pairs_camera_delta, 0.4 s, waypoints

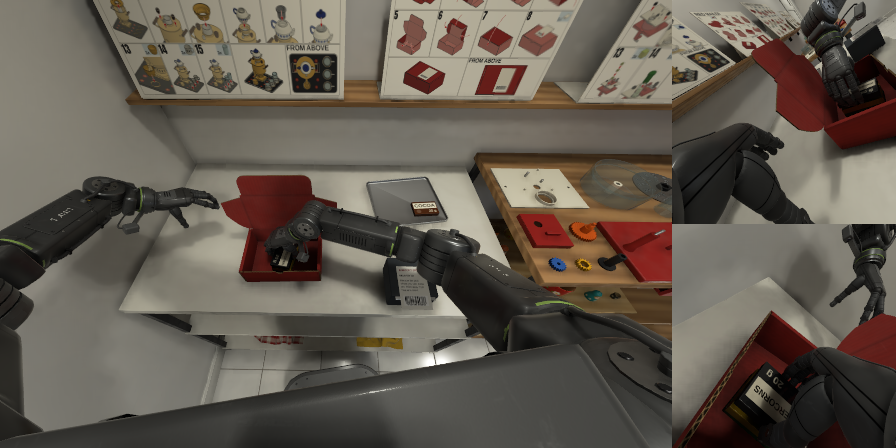R -154 89 693, -1 58 81, -99 -14 9, 51, tips 12 8 104, 18 71 105, 3 71 105, -11 71 102, -23 68 91. L -385 -25 674, 22 46 86, -82 57 -9, 81, tips 13 10 103, 18 -89 104, 4 -89 105, -10 -90 102, -24 -88 86. Base. Head -8 54. Camera 1443, 0 -58 -81

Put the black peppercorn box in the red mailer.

R: position x=+0 y=+7 z=+8 rotation rx=+0.0 ry=+0.1 rz=+0.0 grip=-14 thumb thumb_x=+1 thumb_y=+19 thumb_z=-2 index index_x=+1 index_y=-9 index_z=+0 middle middle_x=+0 middle_y=-6 middle_z=-1 ring ring_x=+0 ring_y=-3 ring_z=+0 little little_x=+0 little_y=+0 little_z=+0 | L: position x=+0 y=-1 z=+1 rotation rx=+0.2 ry=-0.4 rz=+0.0 thumb thumb_x=+0 thumb_y=+0 thumb_z=+0 index index_x=+0 index_y=-1 index_z=+0 middle middle_x=+0 middle_y=+0 middle_z=+0 ring ring_x=+0 ring_y=+0 ring_z=+0 little little_x=+0 little_y=-1 little_z=+0 | base forward=+0 left=+0 turn_left=+0.0 | head pan=+0.1 tilt=+0.0
